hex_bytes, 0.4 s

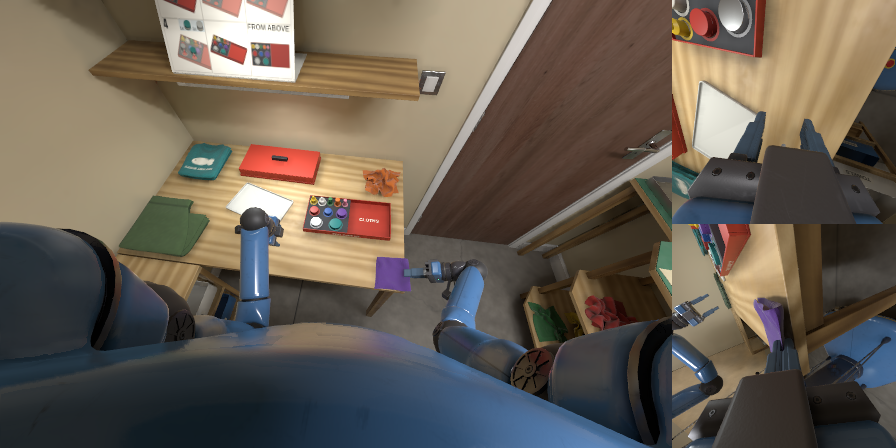R 277 845 272, -86 50 12, 49 87 -7, 4. L -226 765 392, 3 97 26, -13 26 -96, 51. Base. Camera 866, 0 86 51, 100 0 0

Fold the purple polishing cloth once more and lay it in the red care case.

8185BA7DD5E180B7FAFFB800800800800800800754800800800
